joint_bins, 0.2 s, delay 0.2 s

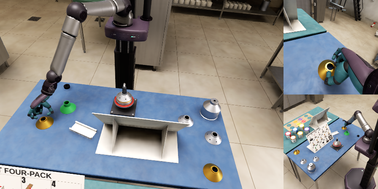R joints 31 82 0 61 6 -6 28, 678 -334 47, 32 20 -93, 53 -85 0, 29, tips 16 17 107, 16 77 108, 6 44 74, -10 40 66, -21 39 60. Torso joints 887. Base. Camera 1306 211 893, -73 -2 -68, -9 99 7

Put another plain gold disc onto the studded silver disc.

128 128 128 128 128 128 128 77 128 128 128 128 128 128 128 128 128 128 128 128 128 128 128 128 128 128 128
